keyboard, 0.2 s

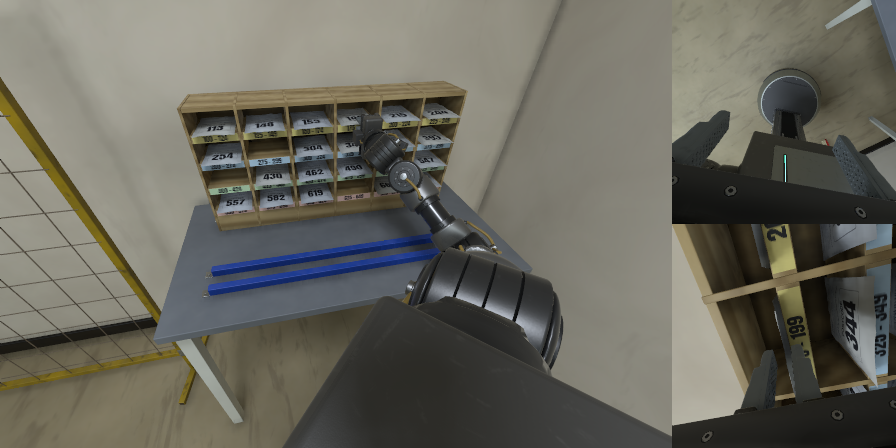R 72 287 827, -21 -1 98, 0 100 0, 17. L -274 112 -48, 0 100 0, 55 0 83, 110. Base. Head -57 39. Camera 1401, 0 63 78, 100 0 0

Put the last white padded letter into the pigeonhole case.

R> d3 s14 z40
